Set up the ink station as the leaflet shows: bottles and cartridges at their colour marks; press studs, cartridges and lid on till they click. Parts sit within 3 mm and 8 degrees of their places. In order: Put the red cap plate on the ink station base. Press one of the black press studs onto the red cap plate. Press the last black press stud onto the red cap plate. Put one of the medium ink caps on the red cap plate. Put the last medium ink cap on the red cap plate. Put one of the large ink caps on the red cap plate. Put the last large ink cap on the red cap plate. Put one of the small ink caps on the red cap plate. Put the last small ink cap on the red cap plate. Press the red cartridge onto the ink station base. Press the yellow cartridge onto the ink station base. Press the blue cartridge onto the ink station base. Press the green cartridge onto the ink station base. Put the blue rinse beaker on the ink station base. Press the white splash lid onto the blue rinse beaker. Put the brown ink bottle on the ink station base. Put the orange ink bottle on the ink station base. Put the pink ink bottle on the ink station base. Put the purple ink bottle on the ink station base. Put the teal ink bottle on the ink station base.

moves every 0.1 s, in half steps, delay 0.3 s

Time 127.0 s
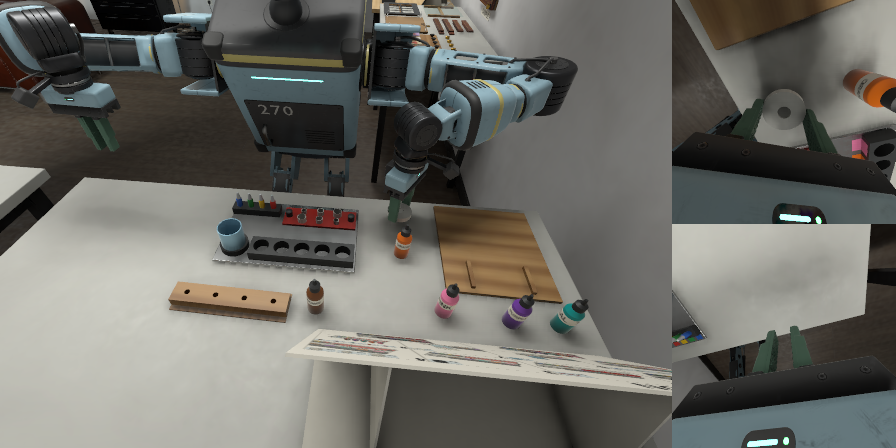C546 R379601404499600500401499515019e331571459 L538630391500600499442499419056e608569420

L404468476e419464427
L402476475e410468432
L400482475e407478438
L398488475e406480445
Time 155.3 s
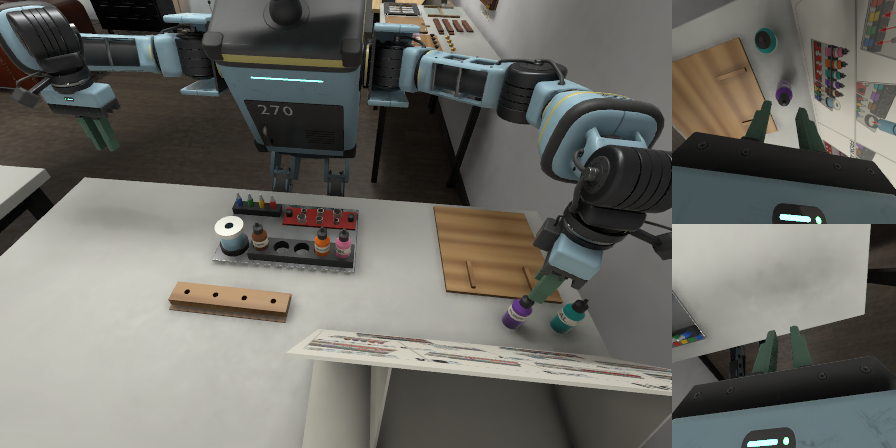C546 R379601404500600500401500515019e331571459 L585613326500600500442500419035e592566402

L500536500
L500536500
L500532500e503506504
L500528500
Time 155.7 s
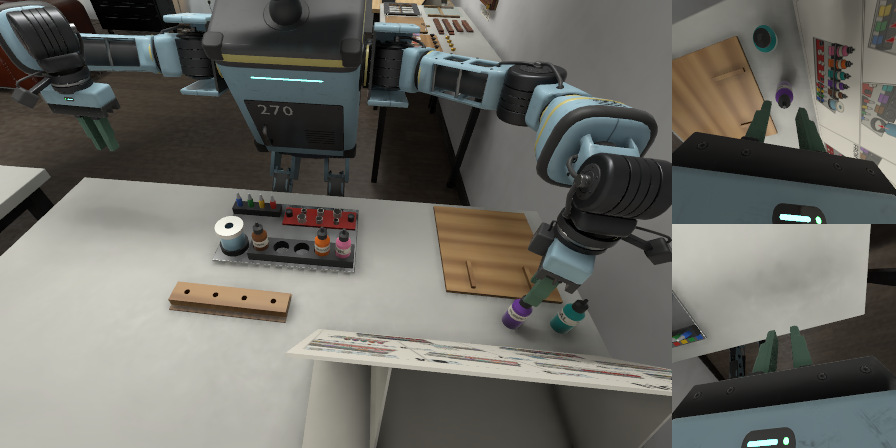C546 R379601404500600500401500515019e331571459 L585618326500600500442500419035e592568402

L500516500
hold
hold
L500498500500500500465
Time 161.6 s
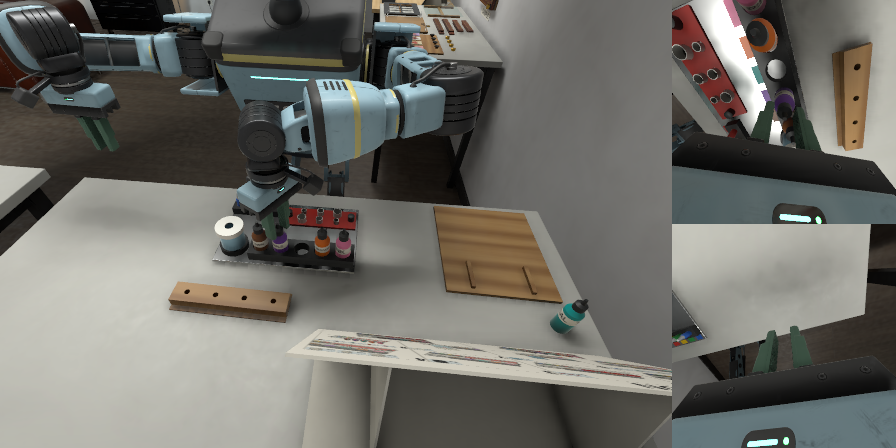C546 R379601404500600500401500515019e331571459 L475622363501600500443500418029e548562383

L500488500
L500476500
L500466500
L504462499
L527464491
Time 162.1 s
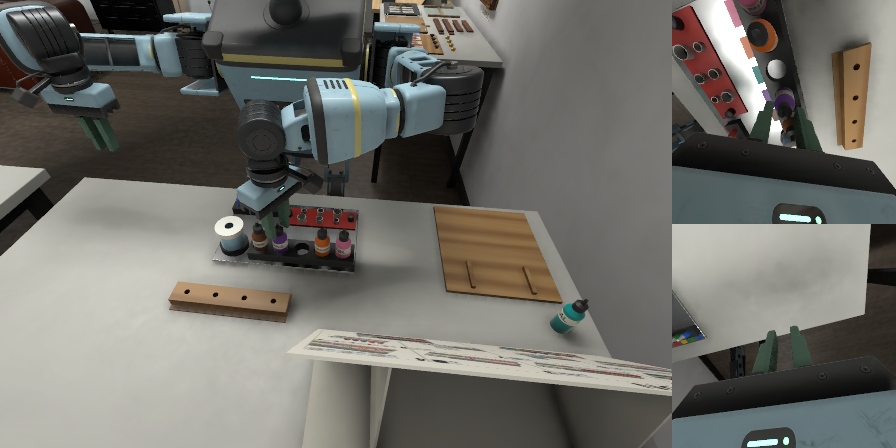C546 R379601404500600500401500515019e331571459 L475620363501600500443500418029e548561384

L554470485498500498506e543480512
L577478478497500496500e558484516
L592482474497500496500e566490519
L601490471499500496500e572500521
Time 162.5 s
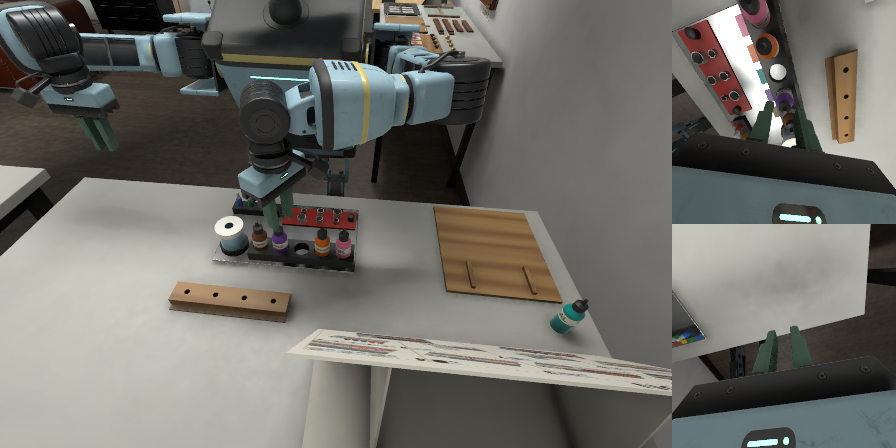C546 R379601404500600500401500515019e331570459 L481612361501600499443500418033e553557385

L601490469497500496500e569496525
L601494471497500494500
L601496471497500494500
L603500471497500494500
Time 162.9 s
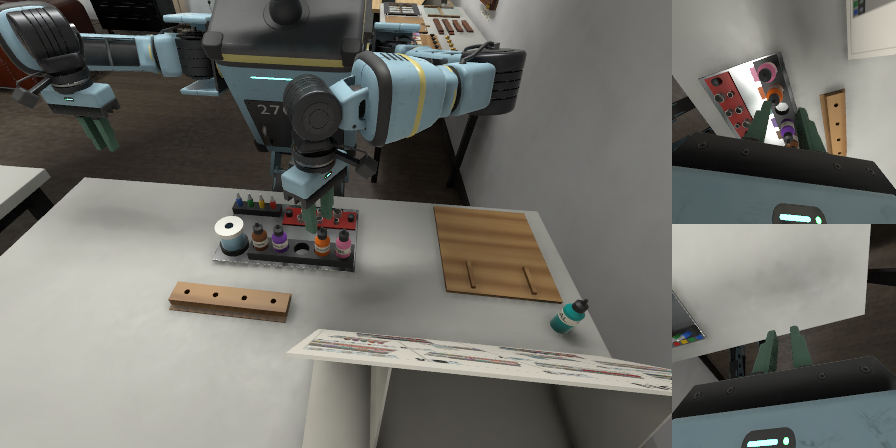C546 R379601404500600500401500515019e331571459 L501609355504600497443500418035e568556390

L603498469497500496500
L601496471497500496500
L601498471497500494500
L601500471497500494500e542500532
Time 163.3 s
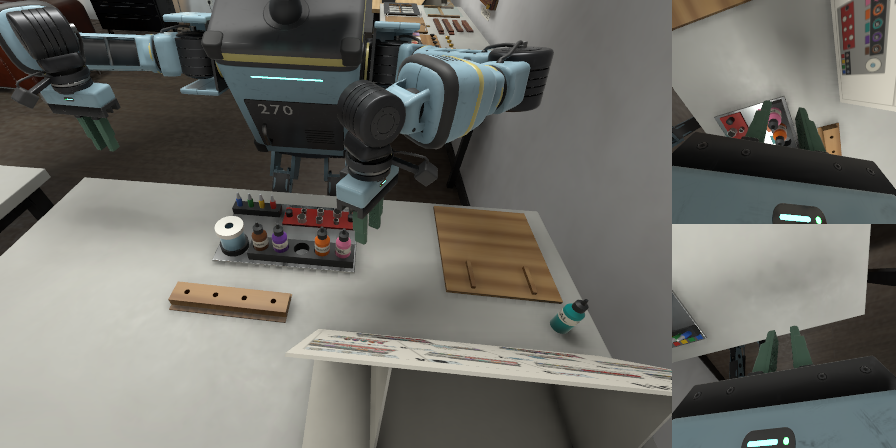C546 R379601404500600500401500515019e331570459 L526609348508600494443500418035e581558396

L601500471497500494500
L601498471495500495500
L601500471495500495500
L601500469497500494500
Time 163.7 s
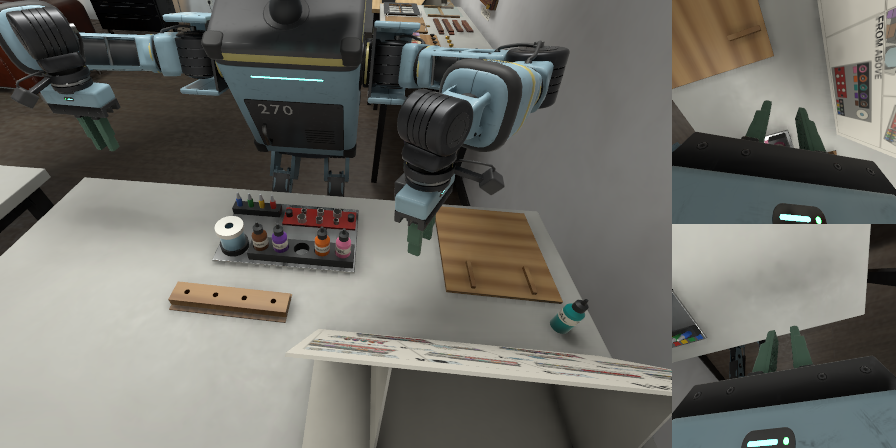C546 R379601404500600500401500515019e331570459 L545608343511599492443500418035e591559403

L601502471497500494500
L601502471497500496500
L601502471497500496500
L599504470497500494500e509502509
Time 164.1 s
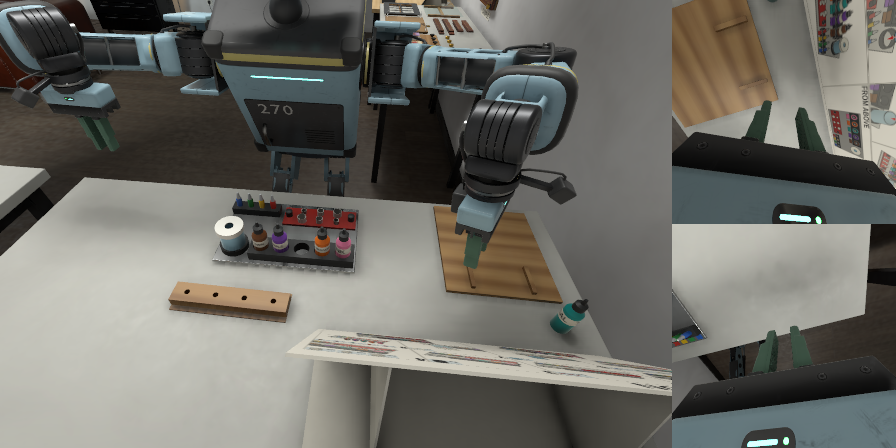C546 R379601404500600500401500515019e331570459 L567609337515598490442500418035e597561408

L599506470495500493500e509498511
L596506472495500495500e507504507
L590510473497500496500
L569518481497500496500
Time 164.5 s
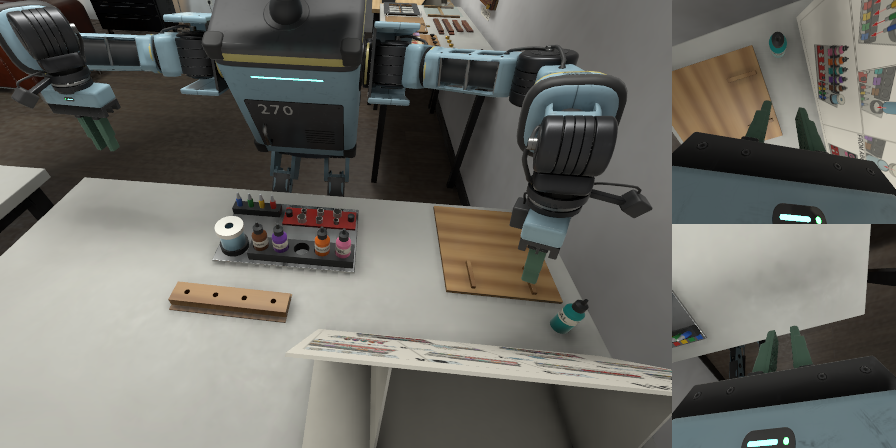C546 R379601404500600500401500515019e331571459 L588610330518597487442500418035e600562410

L544518486
L521510493
L506504497
hold
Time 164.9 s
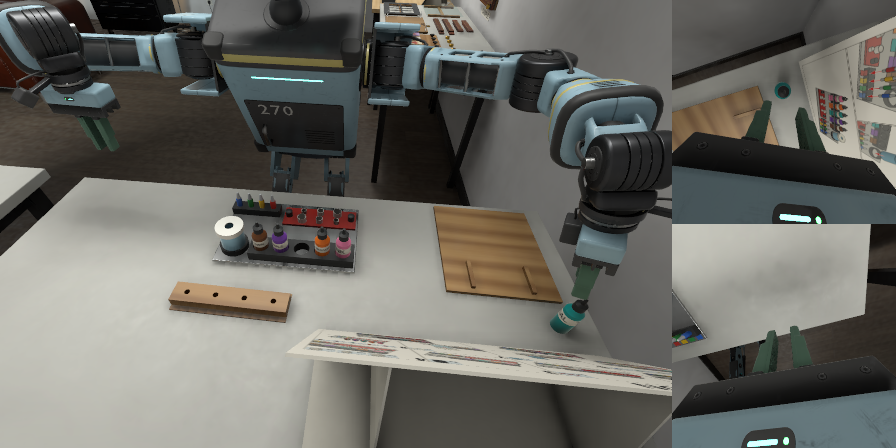C546 R379601404500600500401500515019e331571459 L604613326520597485442500418035e600564410

hold
L500514498
L502528498
L504536497
L507534495
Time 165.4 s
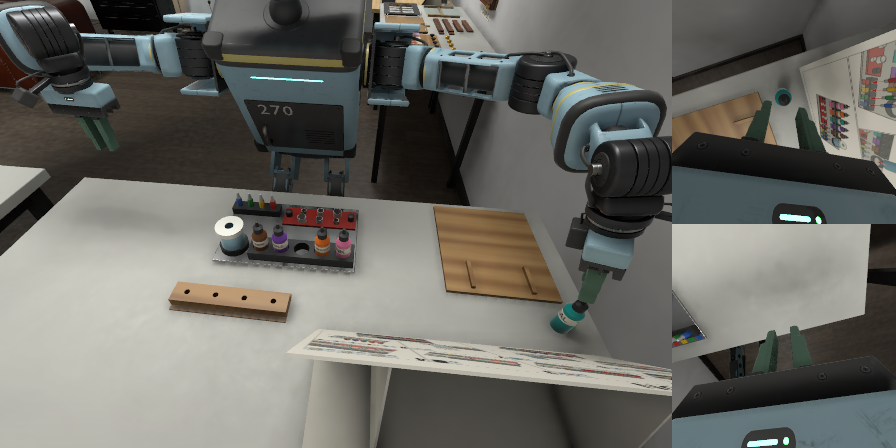C546 R379601404500600500401500515019e331571459 L604614326521597485442500418035e600565410

L507530495
L504526497
L502516498
hold
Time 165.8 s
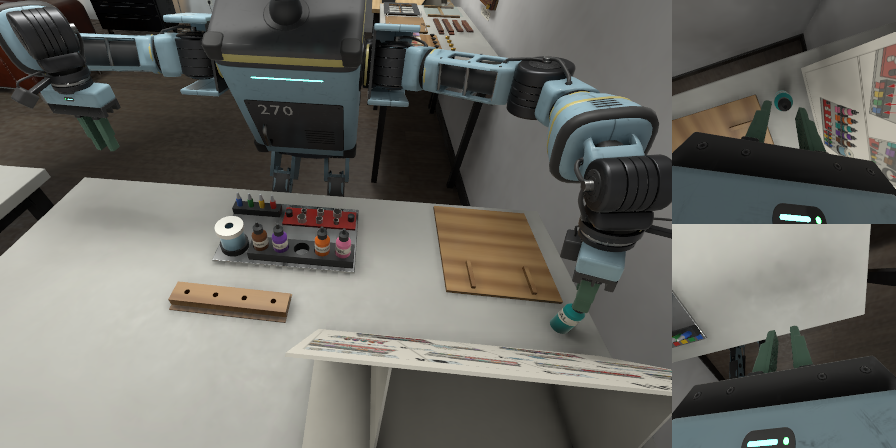C546 R379601404500600500401500515019e331571459 L606621325521597485442500418035e600568409

hold
L500500500500502500465
hold
hold
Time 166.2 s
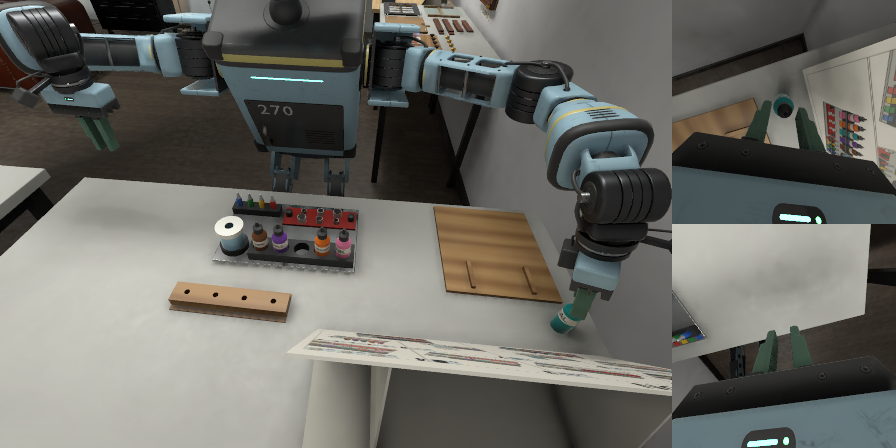C546 R379601404500600500401500515019e331571459 L606624325521597485442500418035e600569409

hold
hold
hold
L498478500
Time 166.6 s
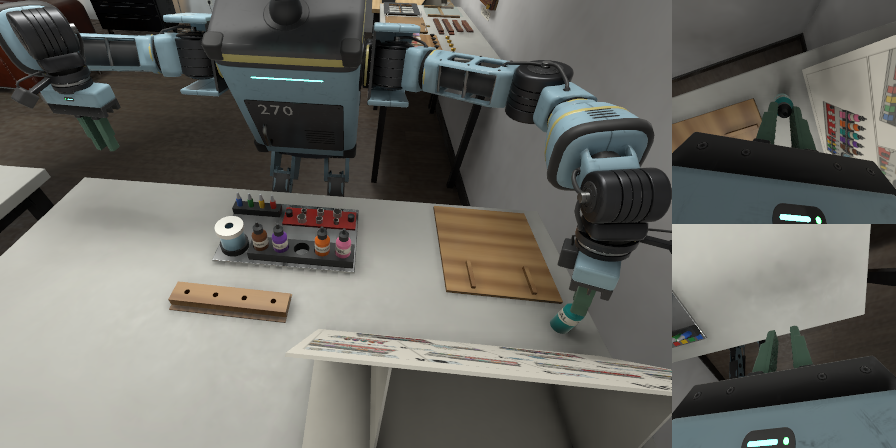C546 R379601404500600500401500515019e331571459 L606624325521597485442500419018e600569409

L494454501
L479428507
L460416513
L439418518500498498500
L420432524e494464503
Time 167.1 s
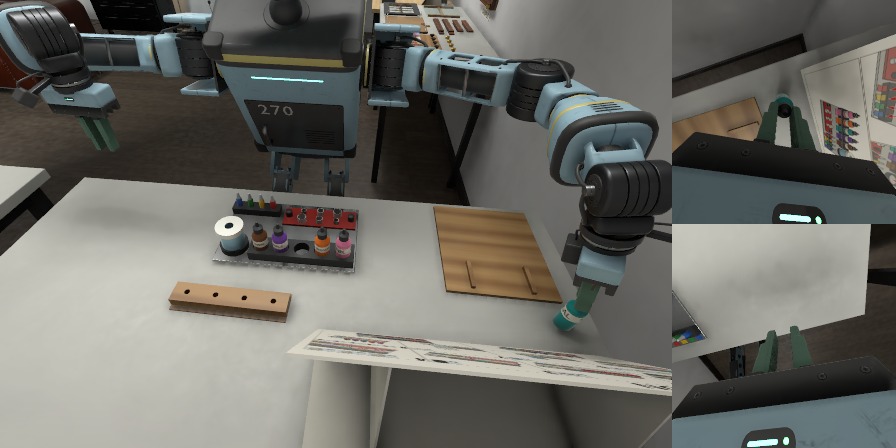C546 R379601404499600500401499515019e331571459 L605617325521597485442500419018e600566410

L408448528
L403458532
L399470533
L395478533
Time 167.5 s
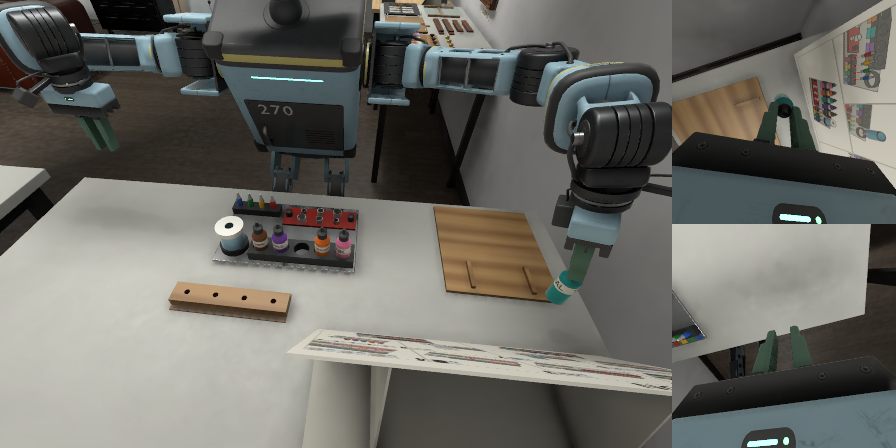C546 R379601404500600500401500515019e331570459 L591601329522596484442500418018e599559410

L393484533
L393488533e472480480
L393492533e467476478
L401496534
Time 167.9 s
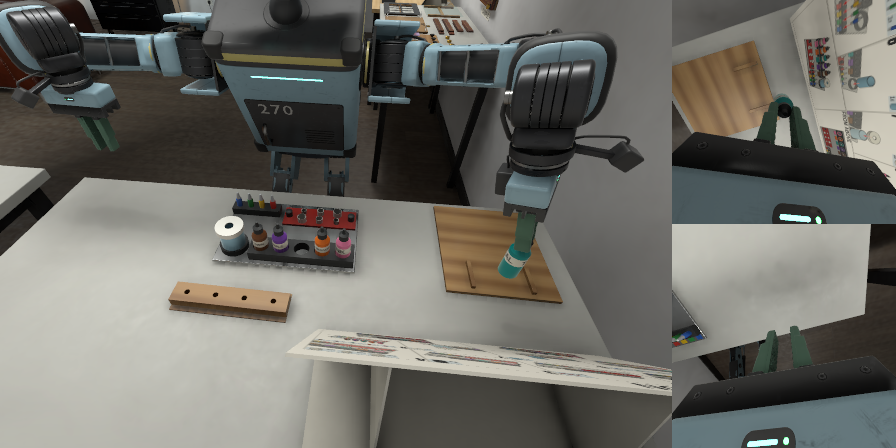C546 R379601404499600500401499515019e331570459 L569595336522596485442500418018e595556408

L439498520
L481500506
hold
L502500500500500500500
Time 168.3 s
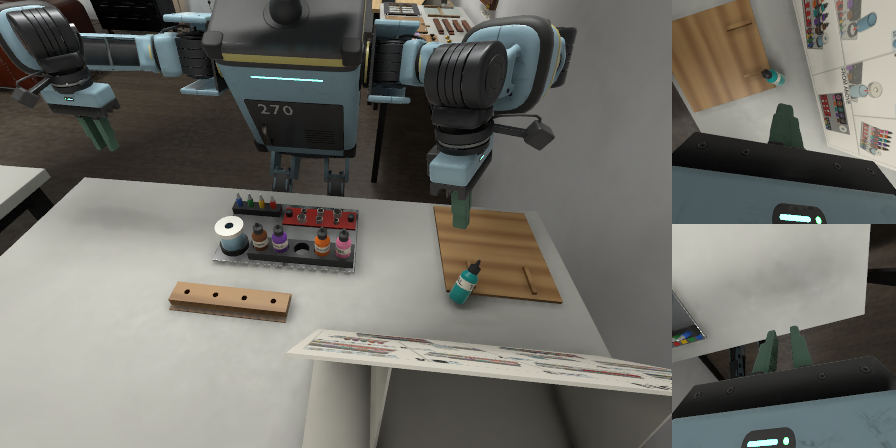C546 R379601404500600500401500515019e331570459 L547593343522596485442500418000e589552404

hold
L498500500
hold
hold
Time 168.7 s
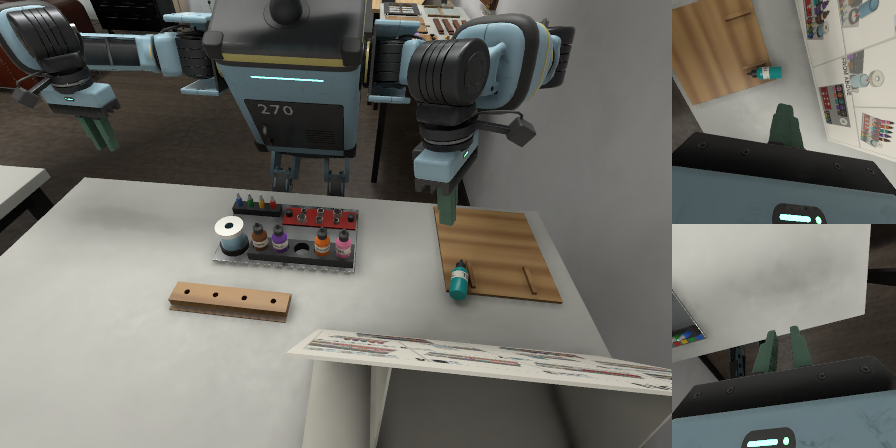C546 R379601404499600500401499515019e331570459 L547593343522596485442500418000e589552404

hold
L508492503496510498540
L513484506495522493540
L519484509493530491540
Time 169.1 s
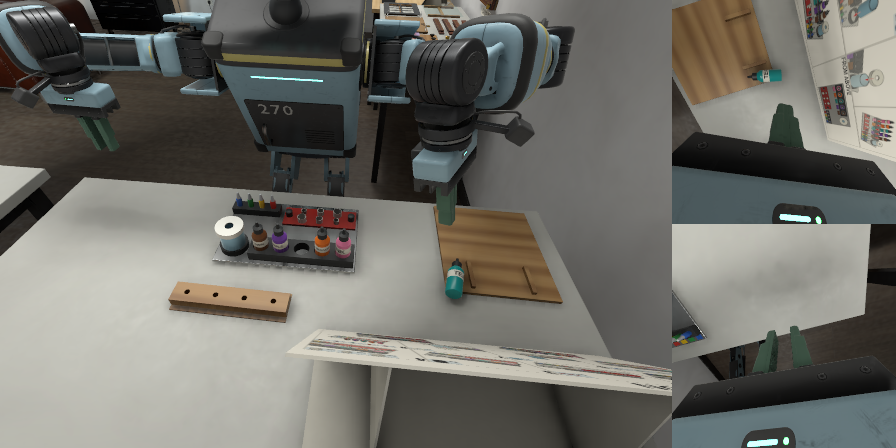C546 R379601404500600500401500515019e331570459 L547593343522596485442500418000e589552404

L519492511491532491529
L521496511489532491500
L521498511489534491500
L519500509489534493500
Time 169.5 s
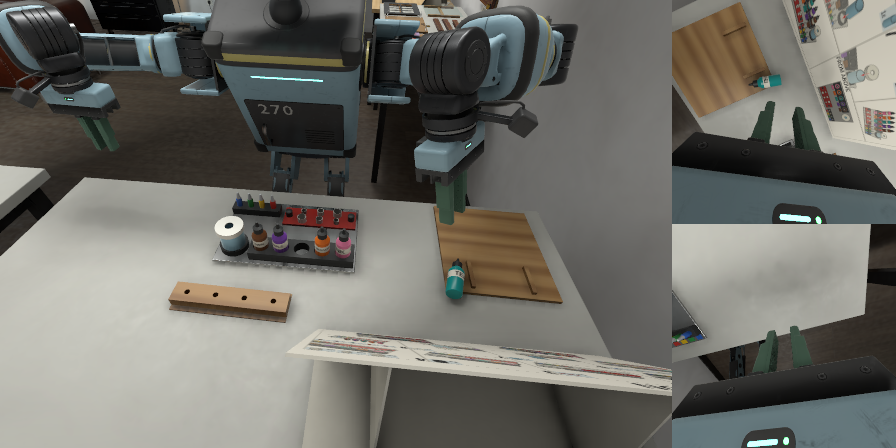C546 R379601404500600500401500515019e331570459 L550590345523594475427500431048e594552408

L519500509489534493500
L519502509489534493500
L519504511489534494500
L519508511488532496500
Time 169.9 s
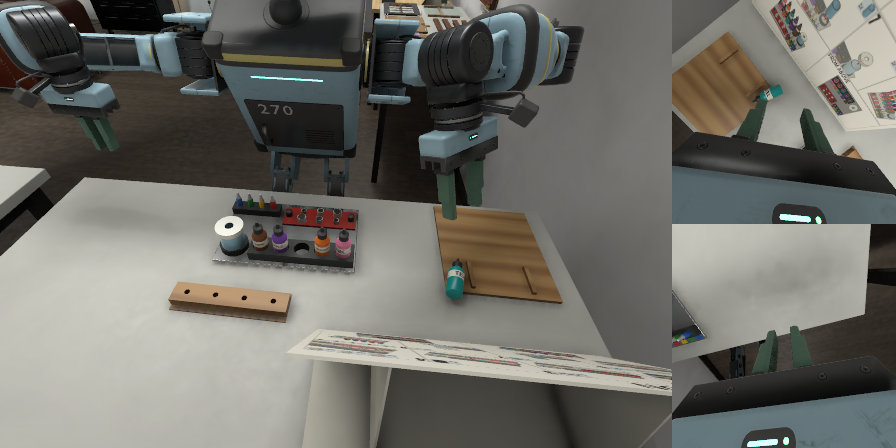C546 R379601404500600500401500515019e331570459 L554590347521590462412500452048e601555415

L519510511488532496500
L517512510486534496500
L515514510486534496500
L515518510486534498500
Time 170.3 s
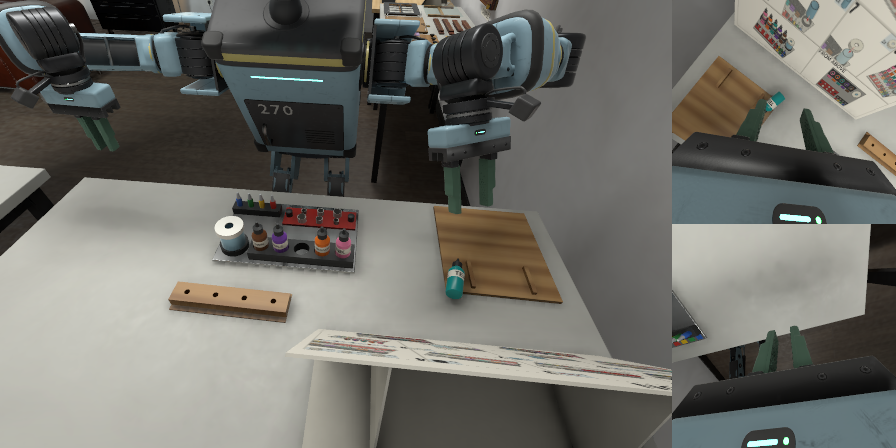C546 R379601404500600500401500515019e331570459 L558592349513585449403500475048e609561424

L517524510488534500500
L517532512488534500500
L515540512488534500500
L515554512486532502500
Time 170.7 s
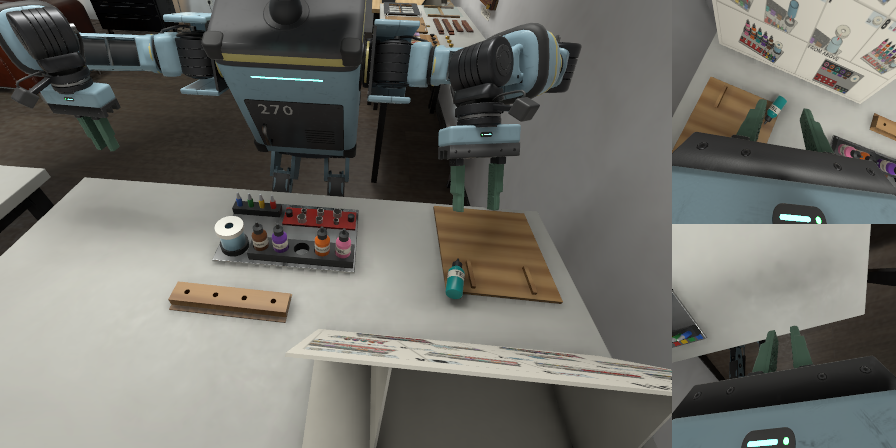C546 R379601404500600500401500515019e331570459 L562596351500579439400500500048e616568436

L515570512487532504500
L511584511492526503500
L507588507494518501500
L504574502496510501500
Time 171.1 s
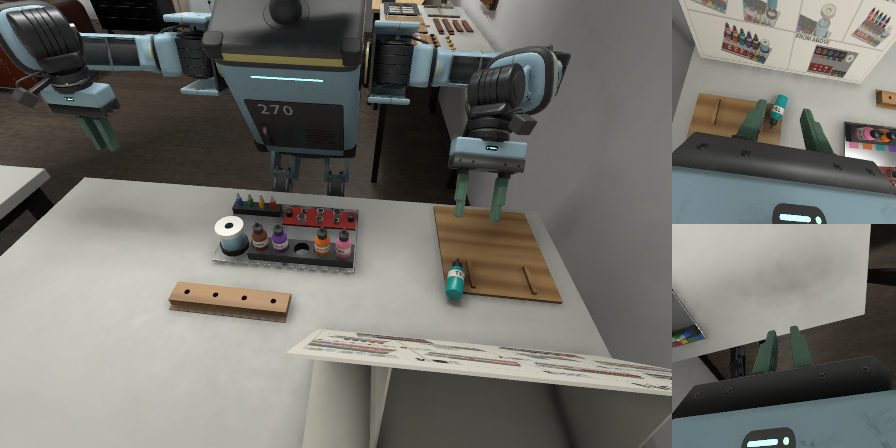C546 R379601404500600500401500515019e331570459 L564605353486574434402500522048e620576450

L502552502
L500526502
L500508500500500500500
hold
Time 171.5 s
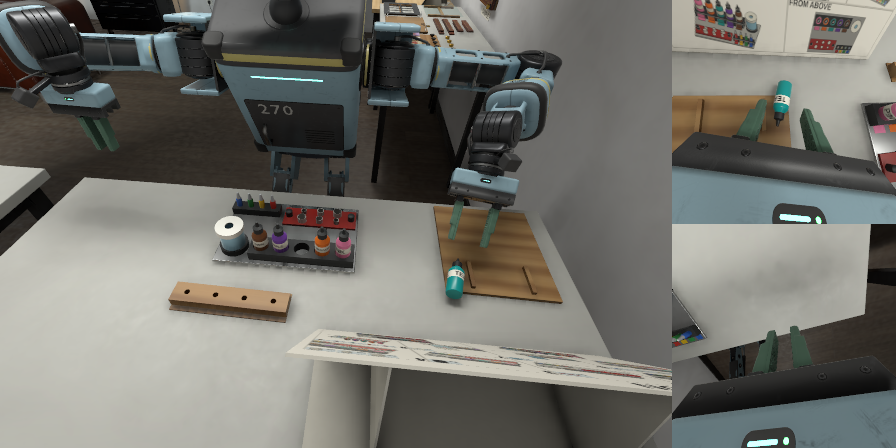C546 R379601404500600500401500515019e331570459 L566622355477571433406500533048e621578455

L500500500
L500502498
L497512490
L492524481
L491530475
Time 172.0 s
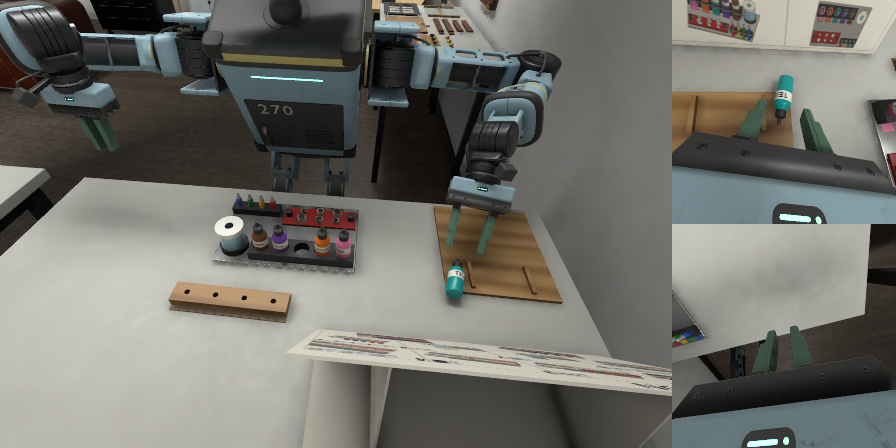C546 R379601404500600500401500515019e331570459 L566624355477571433406500533048e621578455

L491528475
L491524477
L493524479
L492522481
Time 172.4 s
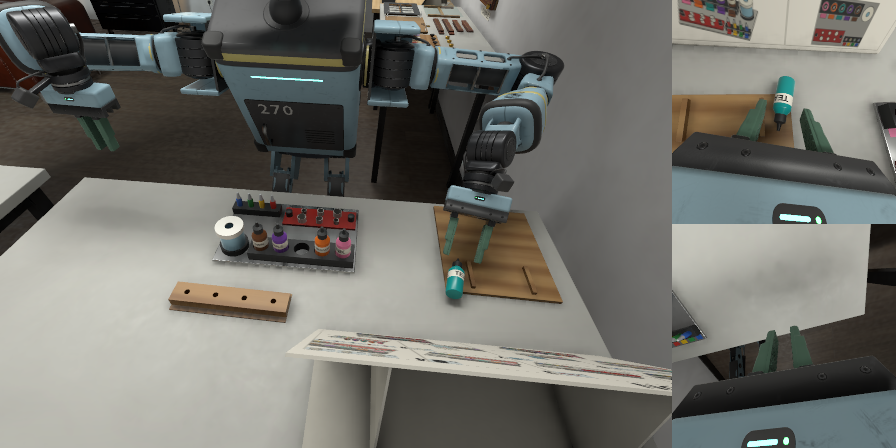C546 R379601404500600500401500515019e331570459 L564629350477571433406500533048e620578448

L494518483e497496477
L495510489e498494486
Le499496494
hold
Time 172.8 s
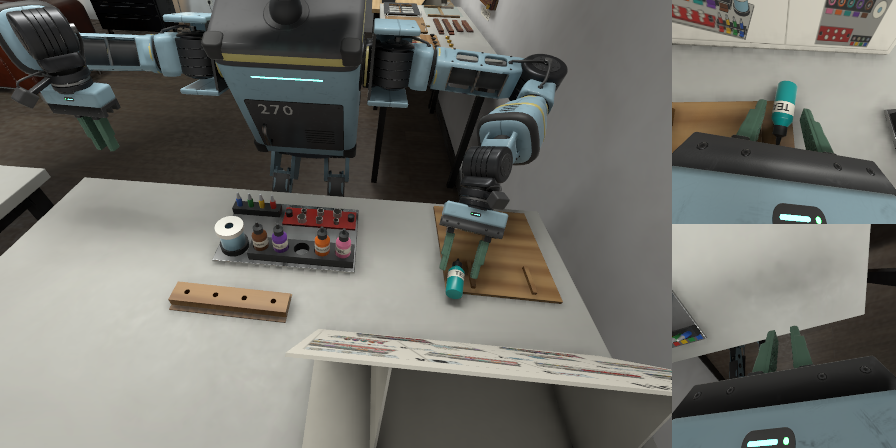C546 R379601404499600500401499515019e331570459 L563634346477571433406500533048e619578443

L500500500500500500460
L500500500500500500460
L500500500500500500460
L500500500500500500470
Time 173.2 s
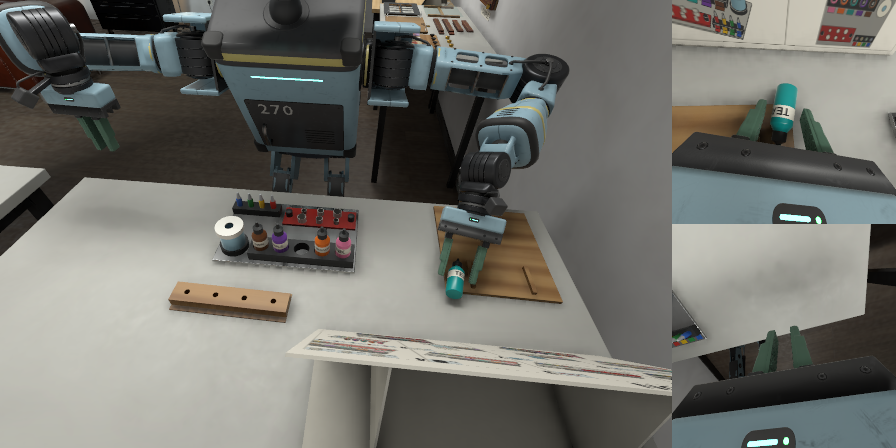C546 R379601404500600500401500515019e331570459 L562634345477571433406500533048e618577442

hold
hold
L500482500
L500460500
L500442502
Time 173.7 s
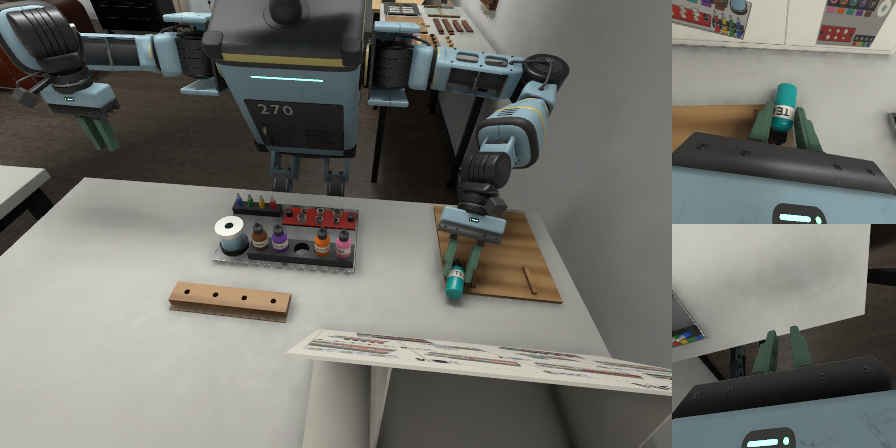C546 R379601404500600500401500515019e331570459 L562634345477571433406500533029e618577442

L500440502502498500500
L498458502512492498500
L496482503523484493500
L493496505527480491500
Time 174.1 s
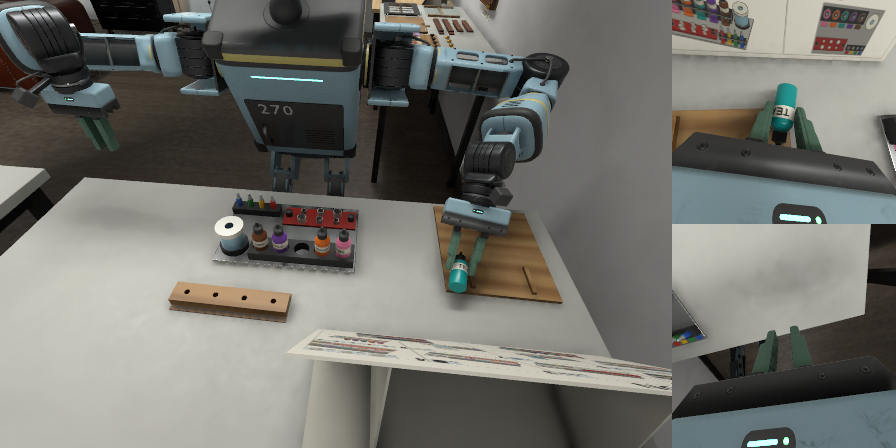C546 R379601404500600500401500515019e331570459 L562625345477571433406500533029e619576444

L493500507529478492500
Re502500500 L493502509531478494500e478472449
L493502509531480496500
L493502509531480496500
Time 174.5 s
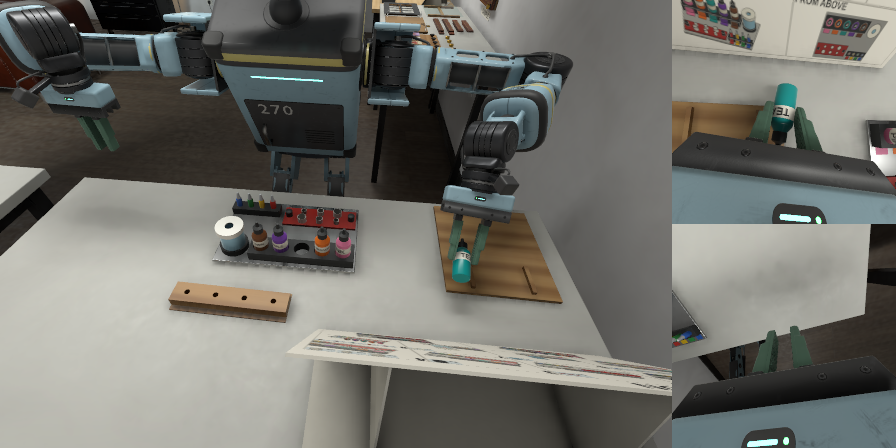C546 R379601404499600500401499515019e331570459 L561622346487582444402500522029e616572435

L491504511531480496500
L489502509531480498500
L491502509530480500500
L491502511532480502500
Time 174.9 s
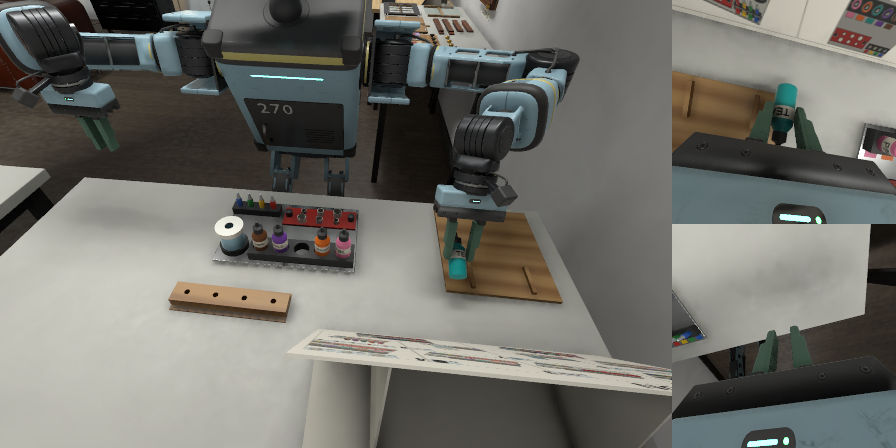C546 R379601404499600500401499515019e331570459 L560622348497593463400500506029e611567425

L489502511532480502500
L487502510530478504500e472486466
L487502510530480504500e474484470
L487500510529480506500e474490470
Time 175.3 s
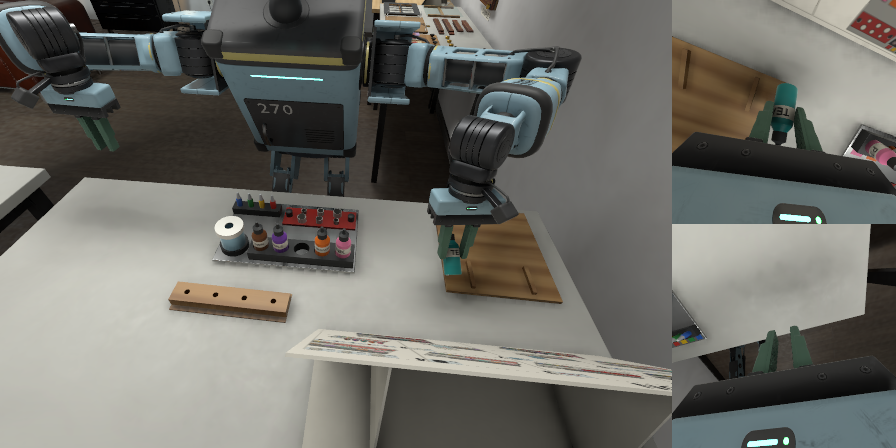C546 R379601404499600500401499515019e331570459 L558623351501599485400500491029e605565416

L487498508529480508500e476500471
L487502510529480508500e477506473
L485502510529480510500e477502475
L485504510529480510500e480506479
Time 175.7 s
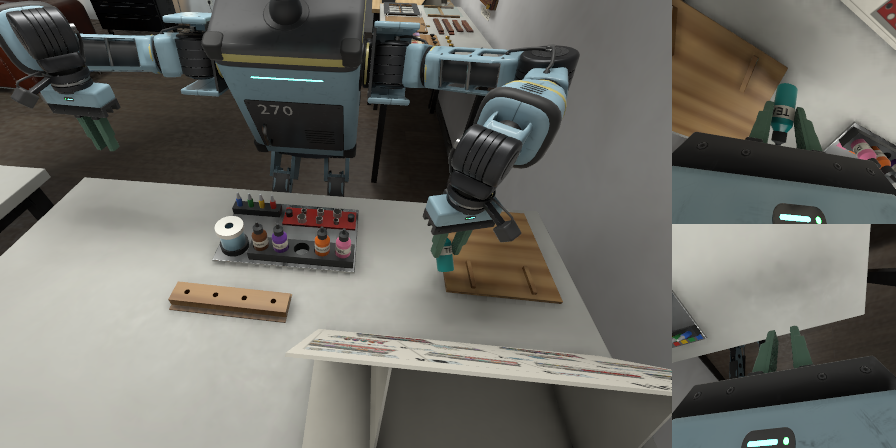C546 R379601404500600500401500515019e331571459 L555623353498600508403500476029e599563410

L485500508529480512500
L485502508528480514500
L485502508528480514500
L483502508526480514500
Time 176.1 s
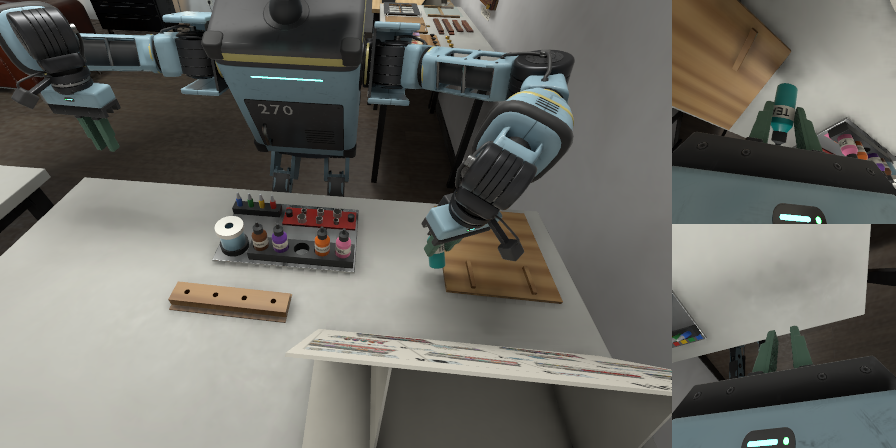C546 R379601404499600500401500515019e331571459 L551623355488595528408500462029e595564405

L483504508526480516500
L483506506526480517500
L483508506524480517500
L485516506520482515500
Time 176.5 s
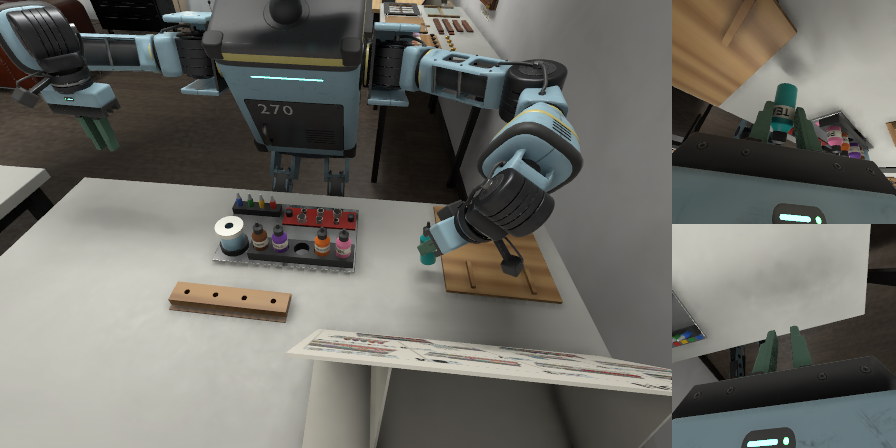C546 R379601404500600500401500515019e331571459 L548623357471584545416500446029e592568402

L487522504516486514500
L492516501511492509500
L498506500504496502500
hold
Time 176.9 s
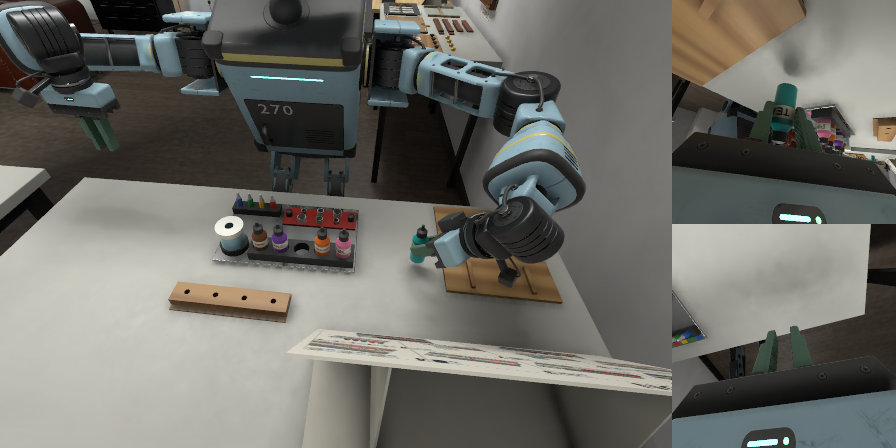C546 R379601404500600500401500515019e331571459 L545626358457573553423500437029e591574400

hold
L500508500
L500516500
L500520500
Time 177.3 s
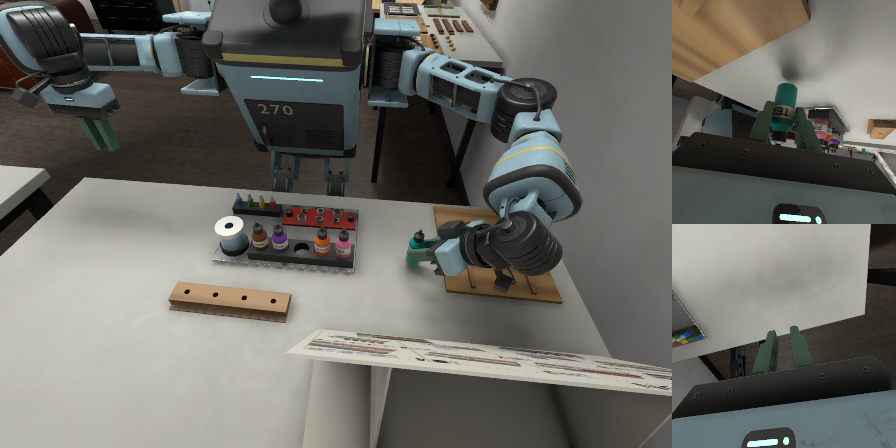C546 R379601404500600500401500515019e331571459 L544627358454571553424500434029e591574400

L500518500
L500512500
hold
hold
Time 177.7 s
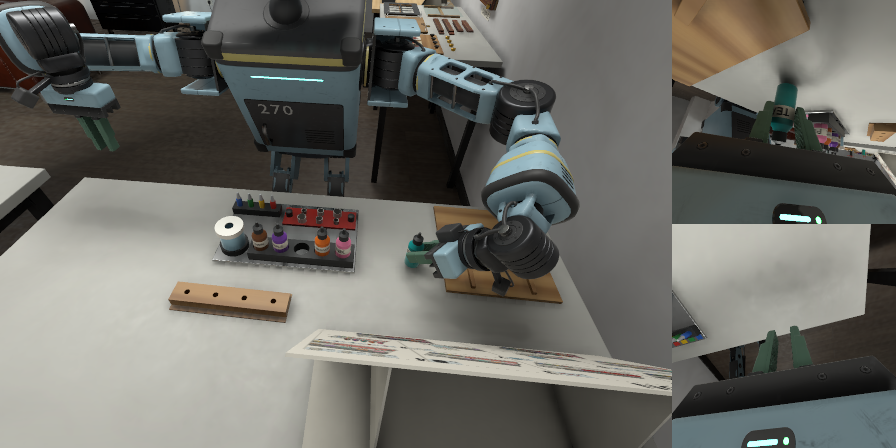C546 R379601404500600500401500515019e331571459 L544631358454571553424500434029e591576400

hold
L500502500
L500504500
L500506500
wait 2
L500502500
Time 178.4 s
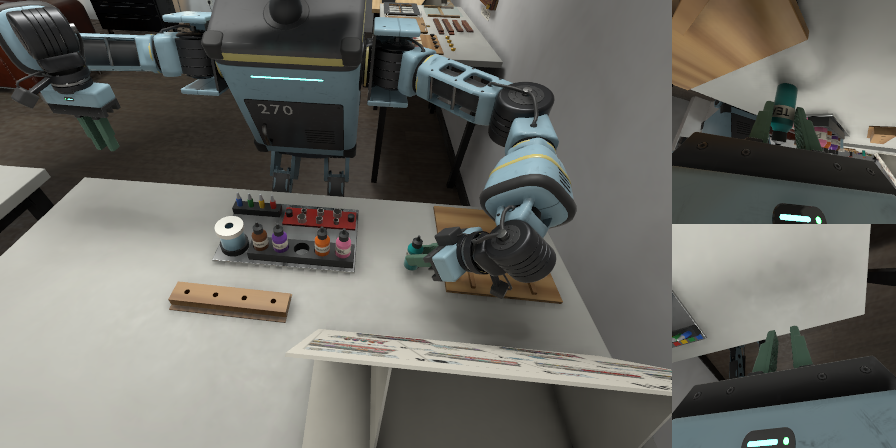C546 R379601404500600500401500515019e331571459 L544632358453570554424500434029e590577400

L500500500500500500515
hold
hold
hold
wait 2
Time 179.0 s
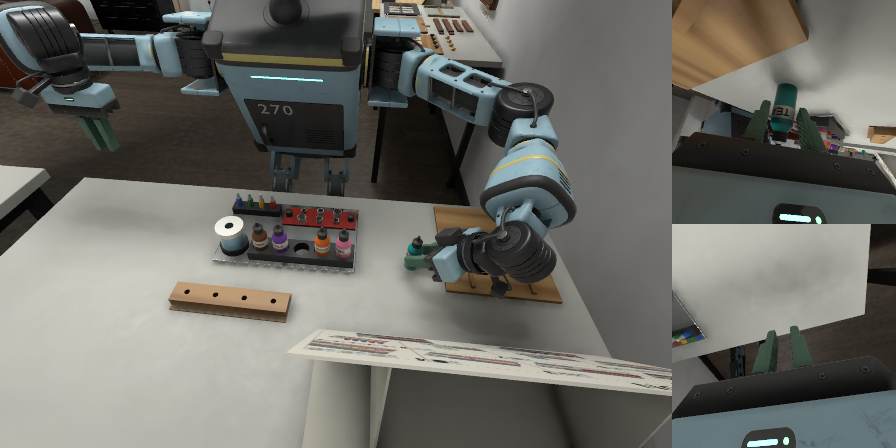C546 R379601404500600500401500515019e331571459 L544632358453570554424500434044e590577400

L500484500
L500468500e502476502
L500456500e503474504
L500450500
L502442500
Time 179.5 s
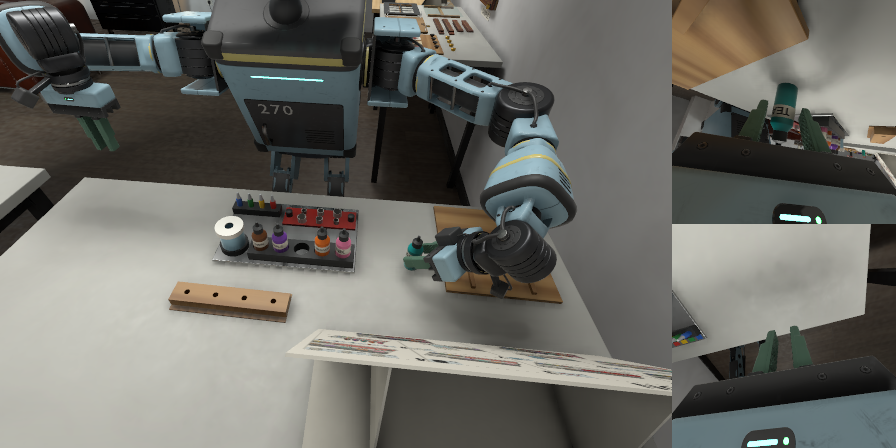C546 R379601404499600500401500515019e331571459 L544629358453570554424500435044e591574400

L500438500
L500434502
L500436502498500498500
L500460502487502490500
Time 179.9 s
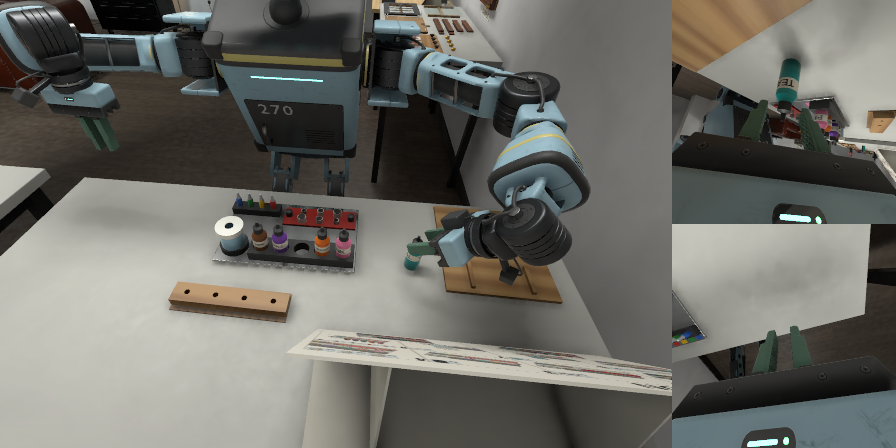C546 R379601404500600500401500515019e331571459 L544618358453570553425500434044e591570401

L498488502478502481491
L498502502473500476500e516470520
L500504500473500476500
L500504500473502476500
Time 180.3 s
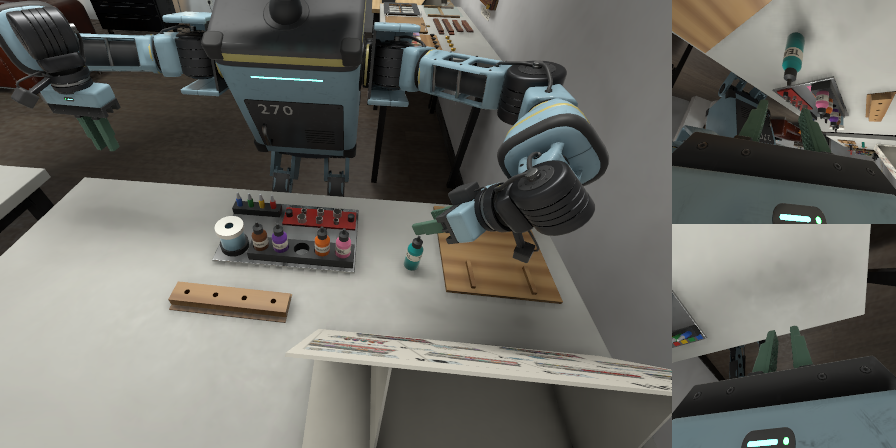C546 R379601404500600500401500515019e331571459 L544608358457576549424500435044e593565403

L500504502471502476500
L500506502471500476500
L500506500473500478500
L498506500473500478500
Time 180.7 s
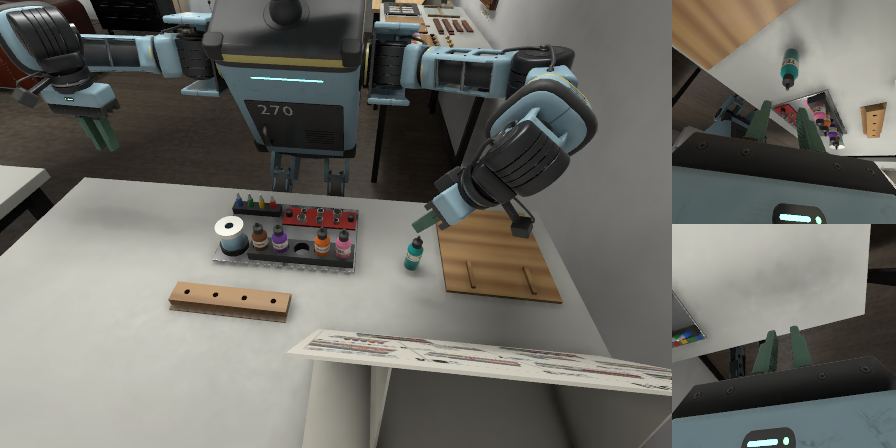C546 R379601404500600500401500515019e331571459 L544609358473591533423500436035e596560408

L498508500473502476500
L500514502475502479500
L500518500478500483500
L500512500487500490500
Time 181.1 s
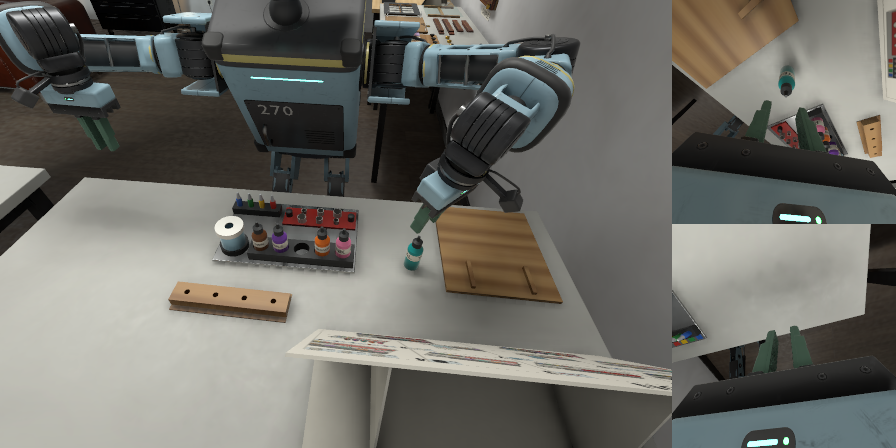C546 R379601404500600500401500515019e331571458 L543610358489599513423500436035e598557410

hold
hold
L502516498
L502532498e500504498
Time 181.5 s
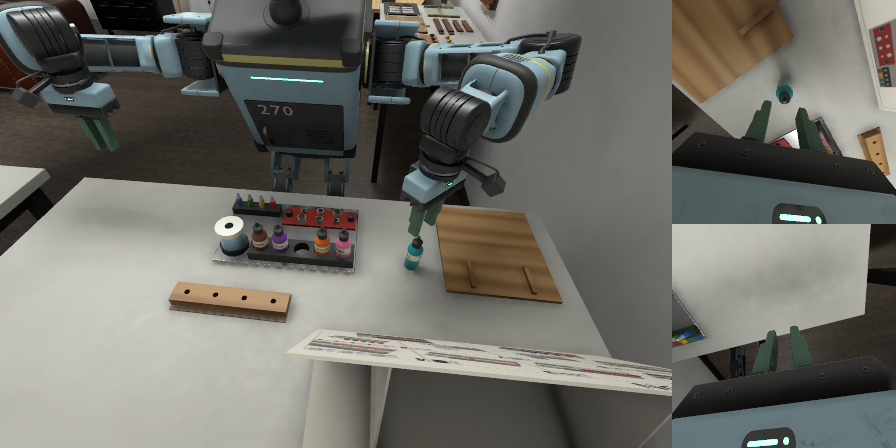C546 R379601404500600500401500515019e331571458 L543613359500600500423500436035e599557411

L500538498
L498536498
L500536500
L500528500
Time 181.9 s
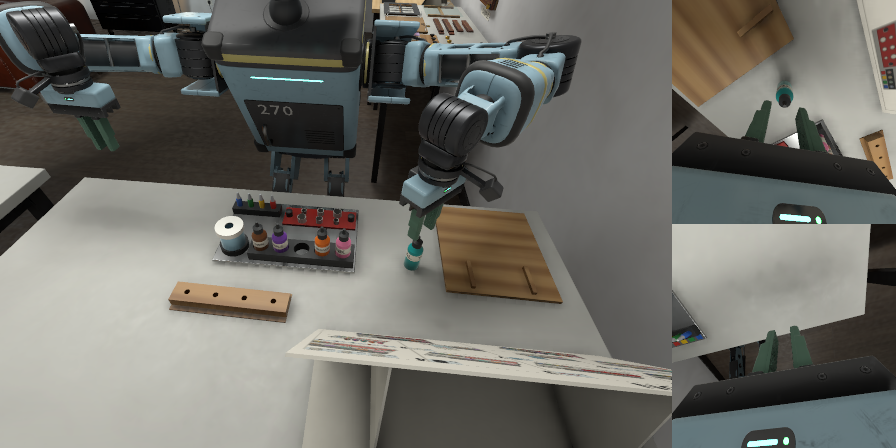C546 R379601404499600500401500515019e331571459 L544617358500600500423500436035e599558411

L500516500
hold
hold
L500498500500500500465
